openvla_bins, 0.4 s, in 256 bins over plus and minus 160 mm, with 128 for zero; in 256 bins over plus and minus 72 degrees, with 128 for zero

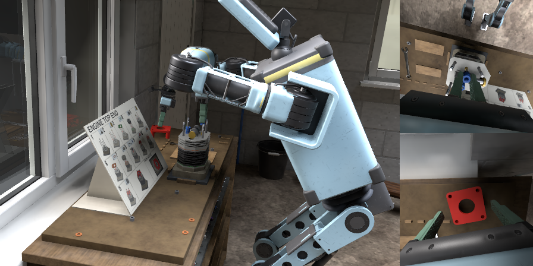R -183 -59 2077, -25 93 28, -2 -30 96, 108. L 12 -53 1610, -6 95 29, -19 28 -94, 16. Base. Camera 665, 7 -95 -29

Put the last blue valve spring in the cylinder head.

128 128 128 128 128 128 251 127 142 133 128 128 128 0 128 128 128
